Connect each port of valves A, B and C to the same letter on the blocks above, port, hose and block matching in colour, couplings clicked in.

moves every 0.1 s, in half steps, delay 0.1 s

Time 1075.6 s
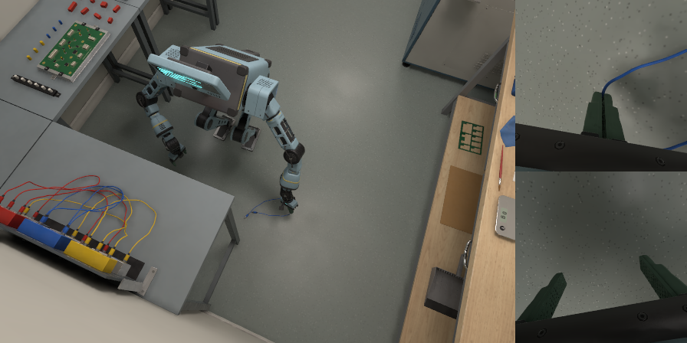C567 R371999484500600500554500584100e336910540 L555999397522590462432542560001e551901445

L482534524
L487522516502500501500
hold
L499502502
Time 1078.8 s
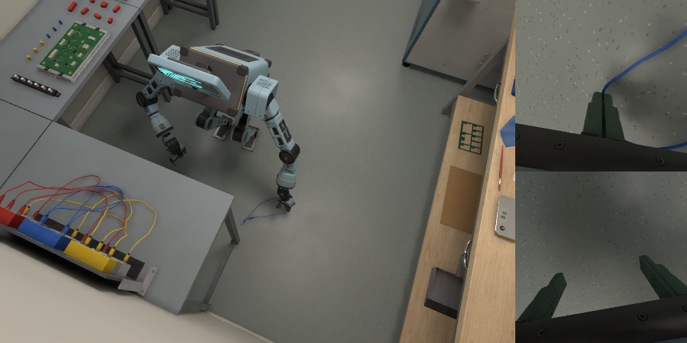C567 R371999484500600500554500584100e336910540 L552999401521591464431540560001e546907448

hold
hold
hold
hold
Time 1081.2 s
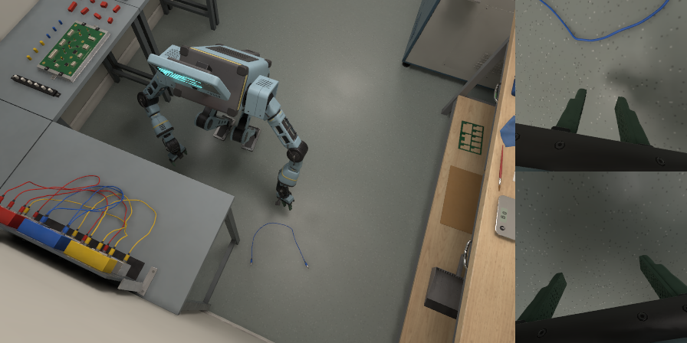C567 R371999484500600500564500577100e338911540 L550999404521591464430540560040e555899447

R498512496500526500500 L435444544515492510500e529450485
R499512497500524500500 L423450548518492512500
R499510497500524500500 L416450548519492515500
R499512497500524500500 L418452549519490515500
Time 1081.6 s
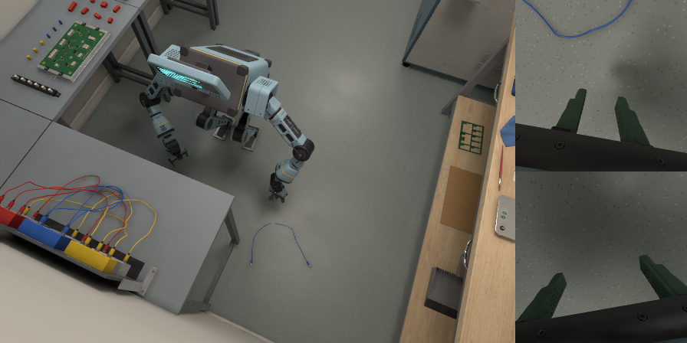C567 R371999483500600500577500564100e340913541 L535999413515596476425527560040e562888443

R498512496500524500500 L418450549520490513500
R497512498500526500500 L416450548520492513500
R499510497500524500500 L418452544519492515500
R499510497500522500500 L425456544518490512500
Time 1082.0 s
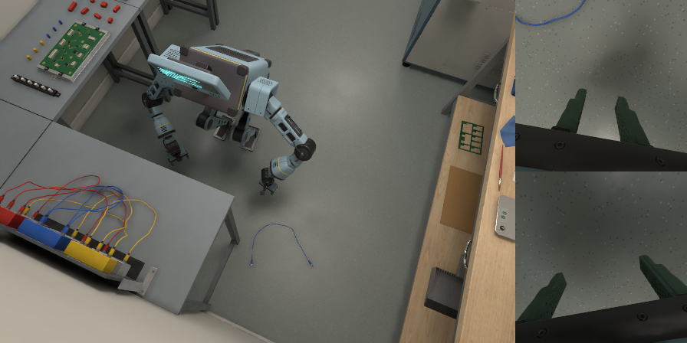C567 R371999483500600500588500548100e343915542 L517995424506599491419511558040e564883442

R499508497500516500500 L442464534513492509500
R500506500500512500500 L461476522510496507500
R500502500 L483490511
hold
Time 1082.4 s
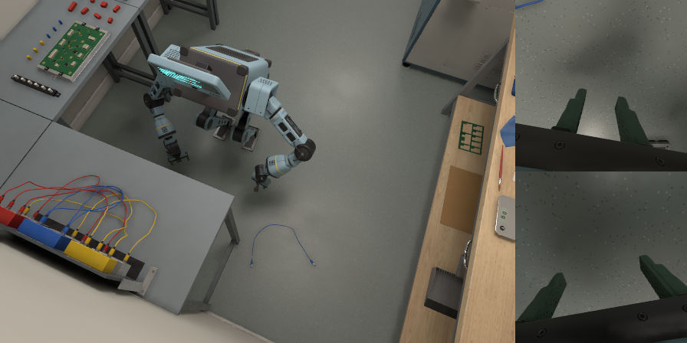C567 R371999482500600500593500538100e345916542 L506988430501600500416500554040e563882440

hold
L500500500
hold
hold
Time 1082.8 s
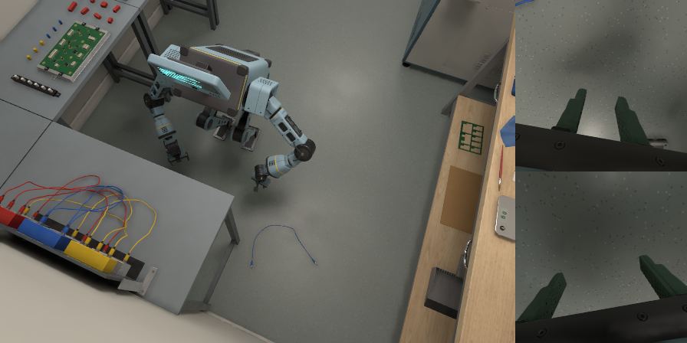C567 R371999482500600500592500538100e345917542 L506988431500600500416500554040e563882440

hold
hold
hold
hold
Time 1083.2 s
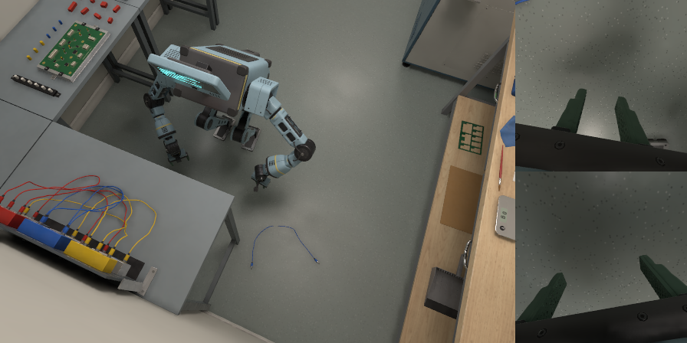C567 R371999482500600500592500538100e345917542 L506988431500600500416500554040e563882440

hold
hold
hold
hold
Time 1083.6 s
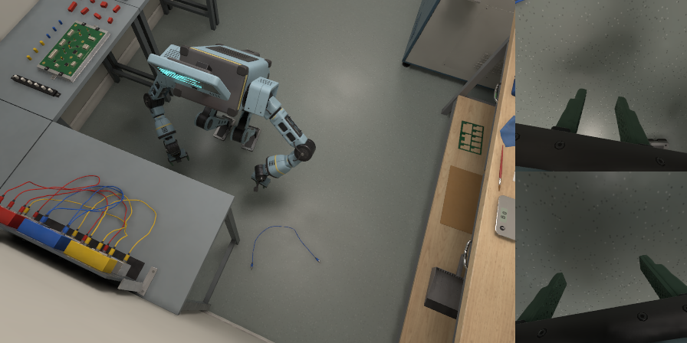C567 R370999482500600500592500538100e345917542 L506988431500600500416500554040e563882440

hold
hold
hold
hold
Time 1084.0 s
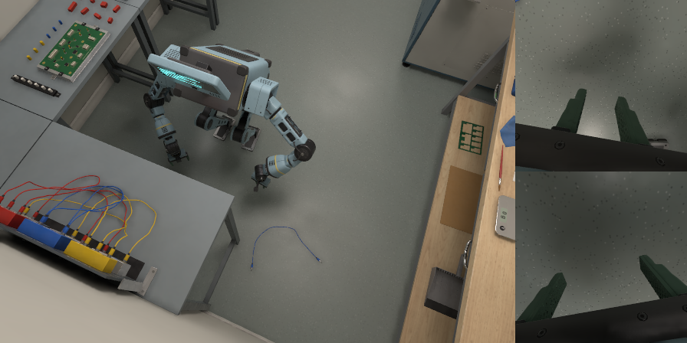C567 R370999482500600500592500538100e345917542 L506988431500600500416500554040e563882440

hold
hold
hold
hold
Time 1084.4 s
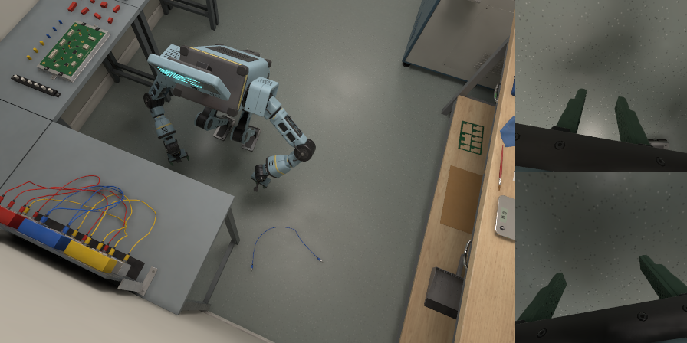C567 R371999482500600500592500538100e345917542 L506988431500600500416500554040e563882440

hold
hold
hold
hold
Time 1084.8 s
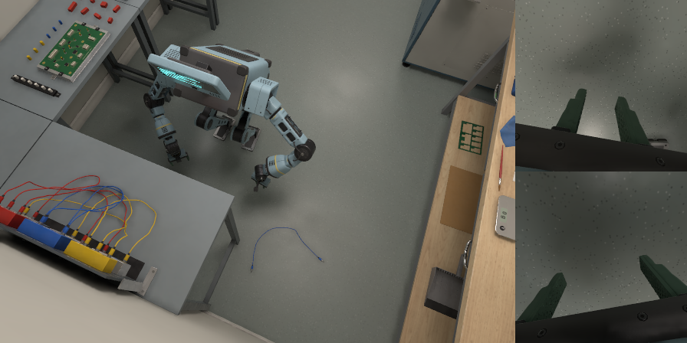C567 R371999482500600500592500538100e345917542 L506988431500600500416500554040e563882440

hold
hold
hold
hold
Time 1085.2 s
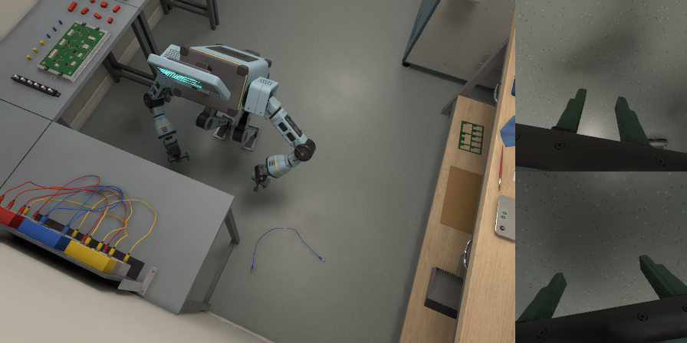C567 R371999482500600500592500538100e345917542 L506988431500600500416500554040e563882440

hold
hold
hold
hold
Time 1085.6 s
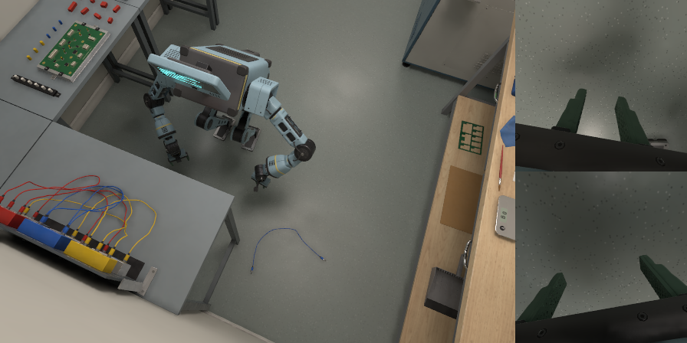C567 R371999482500600500592500538100e345917542 L506988431500600500416500554040e563882440

hold
hold
hold
hold
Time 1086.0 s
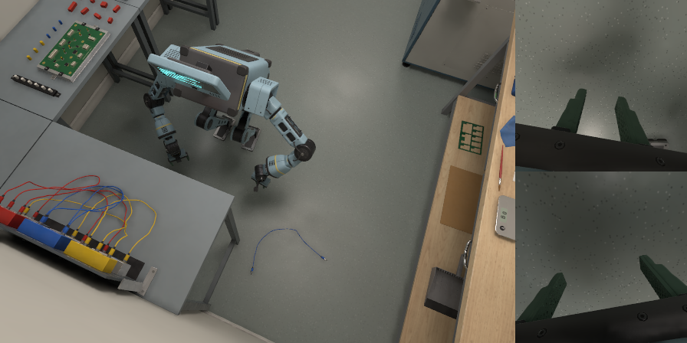C567 R371999482500600500592500538100e345917542 L506988431500600500416500554040e563882440

hold
hold
hold
hold
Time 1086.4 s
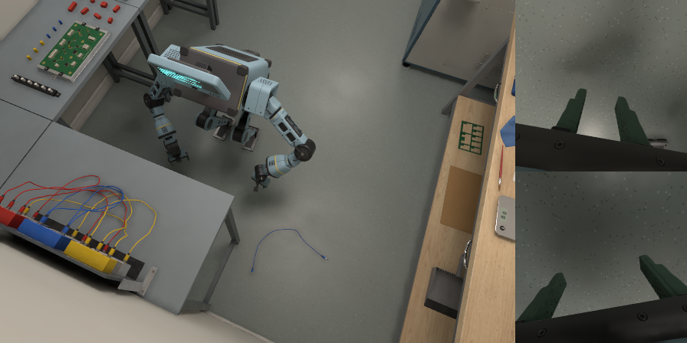C567 R371999482500600500592500538100e345917542 L506988431500600500416500554040e563882440

hold
hold
hold
hold
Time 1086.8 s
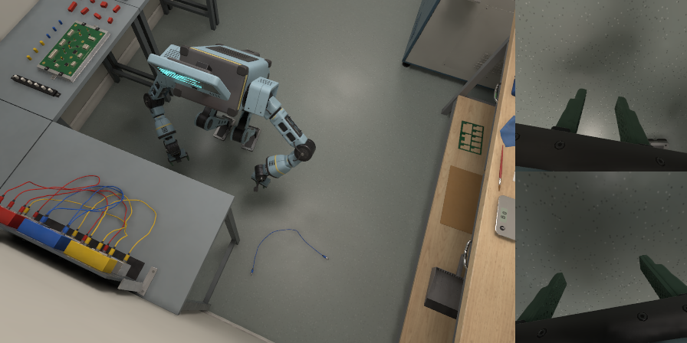C567 R371999482500600500592500538100e345917542 L506988431500600500416500554040e563882440

hold
hold
hold
hold
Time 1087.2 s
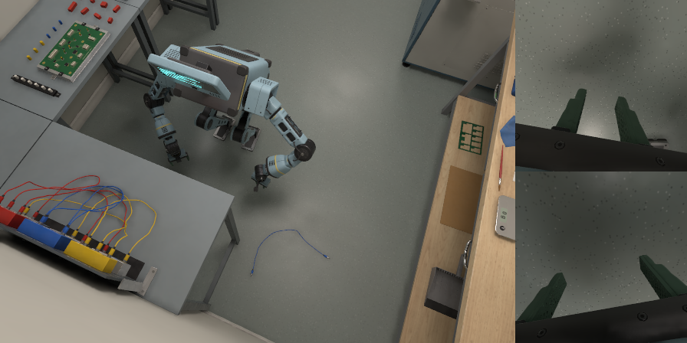C567 R371999482500600500592500538100e345917542 L506988431500600500416500554040e563882440

hold
hold
hold
hold
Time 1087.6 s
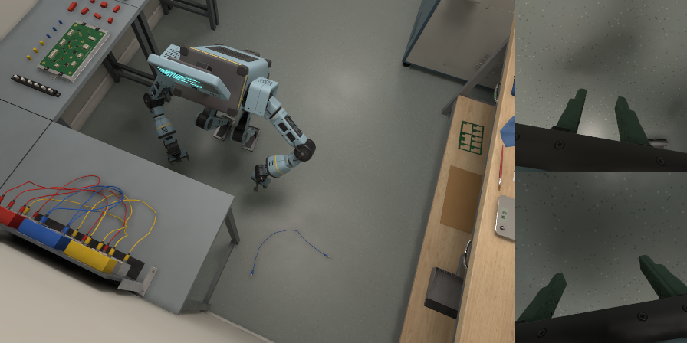C567 R371999482500600500592500538100e345917542 L506988431500600500416500554040e563882440

hold
hold
hold
hold
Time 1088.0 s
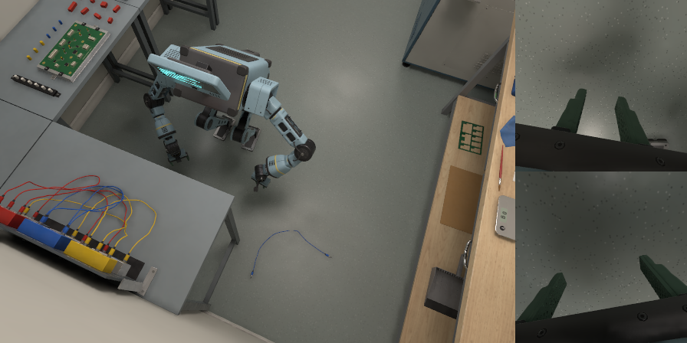C567 R371999482500600500592500538100e345917542 L506988431500600500416500554040e563882440

hold
hold
hold
hold
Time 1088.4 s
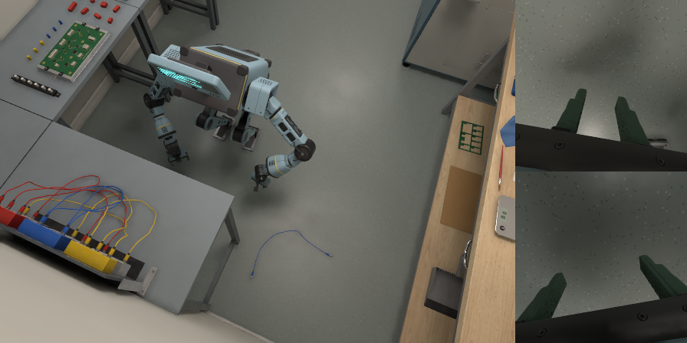C567 R371999482500600500592500538100e345917542 L506988431500600500416500554040e563882440

hold
hold
hold
hold
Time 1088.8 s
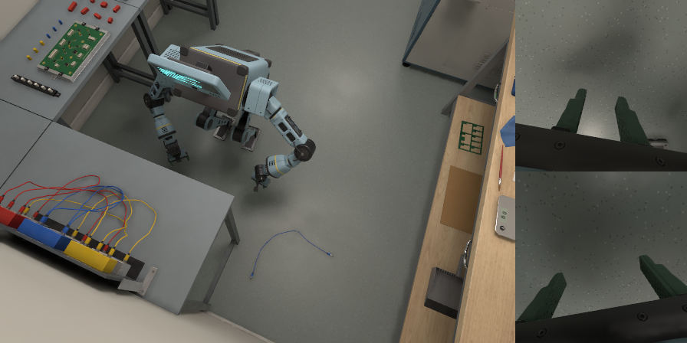C567 R371999482500600500592500538100e345917542 L506988431500600500416500554040e563882440

hold
hold
hold
hold
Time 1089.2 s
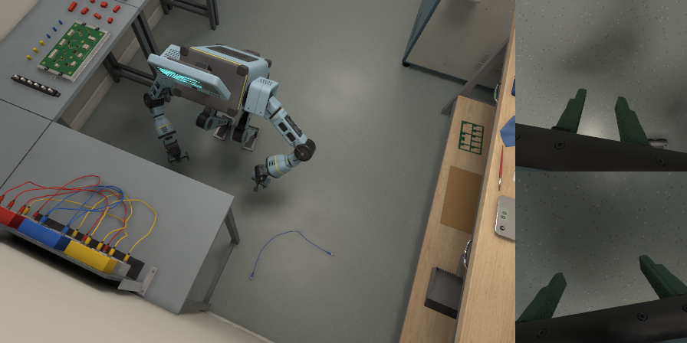C567 R371999482500600500592500538100e345917542 L506988431500600500416500554040e563882440

hold
hold
hold
hold
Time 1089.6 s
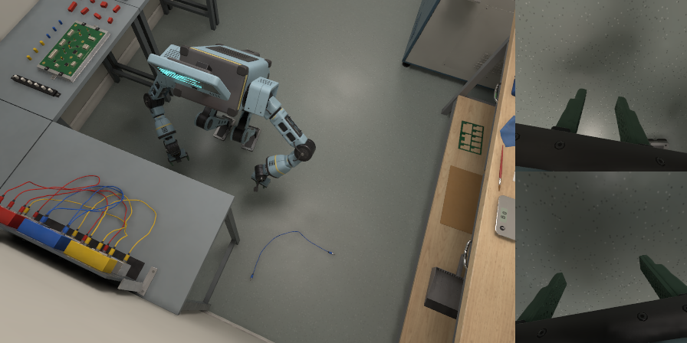C567 R371999482500600500592500538100e345917542 L506988431500600500416500554040e563882440

hold
hold
hold
hold
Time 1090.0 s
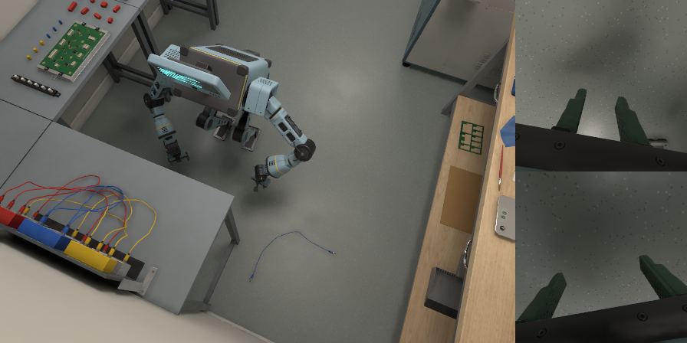C567 R371999482500600500592500538100e345917542 L506988431500600500416500554040e563882440

hold
hold
hold
B501502502
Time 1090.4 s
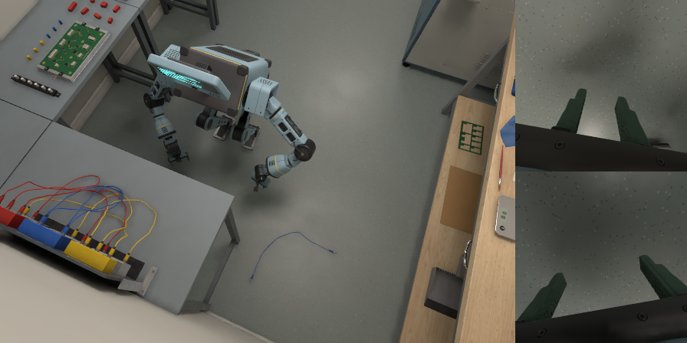C567 R371999482500600500592500538100e345917542 L506988431500600500416500554040e563882440

B501504504
B502508507
B502511509
B503514512
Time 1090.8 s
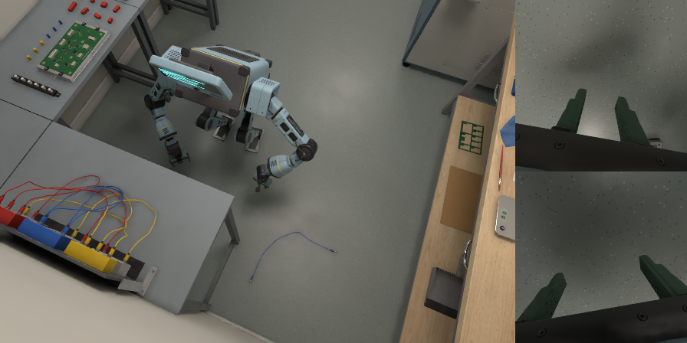C567 R373999479500600500592500540100e346917539 L510988430500600500415500553040e566882440

B504516514
B505519517
B505522519
B505525521
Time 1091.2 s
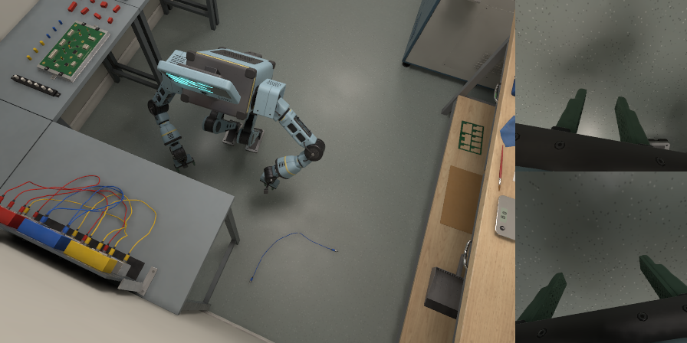C567 R383999471500600500590500544100e353917530 L522988427500600500413500549040e576882440

B506527523
B507529525
B507531527
B507533529
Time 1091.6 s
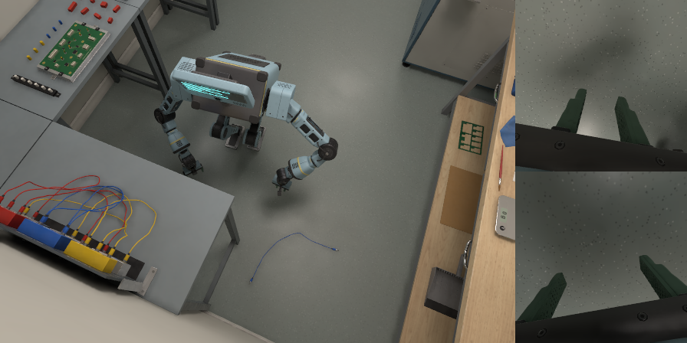C567 R399999458500600500587500550100e364917516 L540988425500600500410500543040e593882442

B507534530
B508536531
B508537532
B508538533
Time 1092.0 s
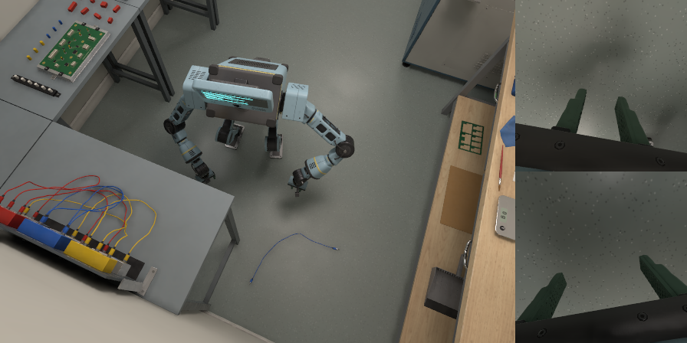C567 R421999444500600500582500558100e380917498 L565988424500600500406500534040e615882445

B508539534
B508540535
B509540535
B509540535
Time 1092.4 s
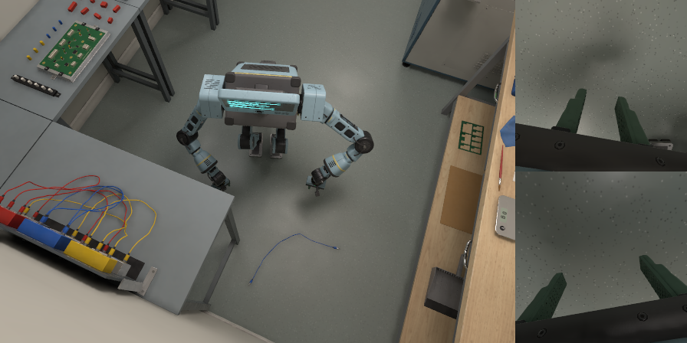C567 R447999430500600500575500566100e401917481 L592988425500600500403500524040e640882452

B508540534
B508539534
B508538534
B508538533
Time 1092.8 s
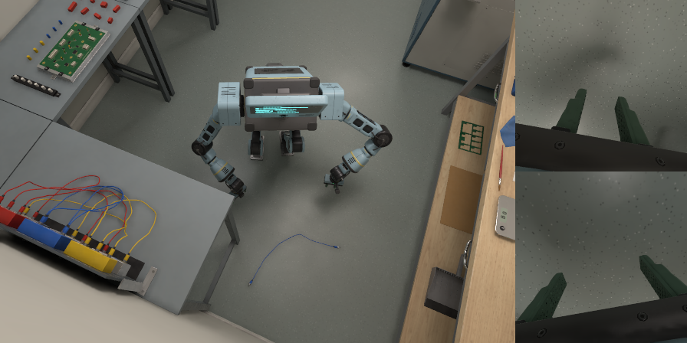C567 R474999419500600500568500573100e423917464 L619988429500600500401500514040e664882461

B508537532
B508536531
B508534530
B507532528
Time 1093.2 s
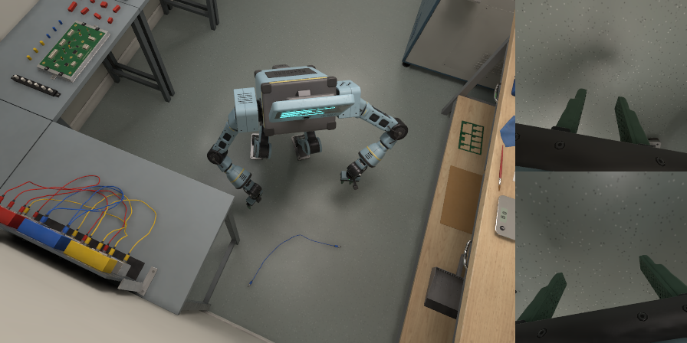C567 R500999412500600500561500580100e445917452 L644988436500600500400500504040e685882472

B506530526
B506528525
B506526523
B506524521
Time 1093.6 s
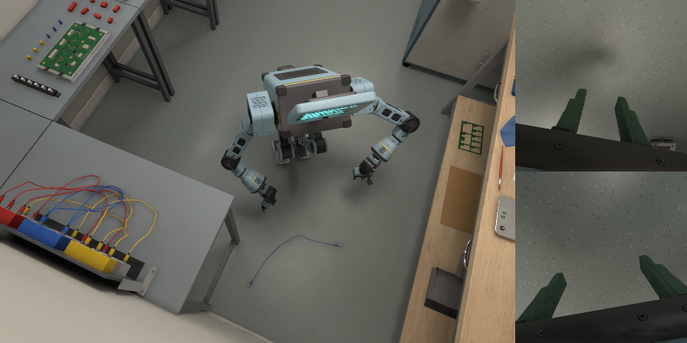C567 R522999408500600500554500584100e465917443 L663988443500600500400500497040e702882482

B505521518
B504518516
B503516513
B503513511
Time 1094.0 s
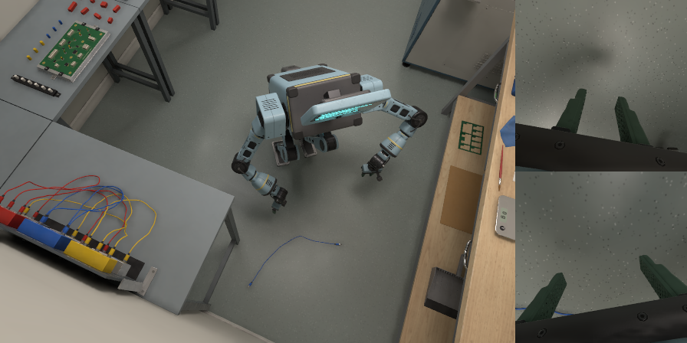C567 R537999406500600500549500587100e479917437 L676988448500600500400500491040e714882490

B502510509
B502506506
B501503503
B502502502
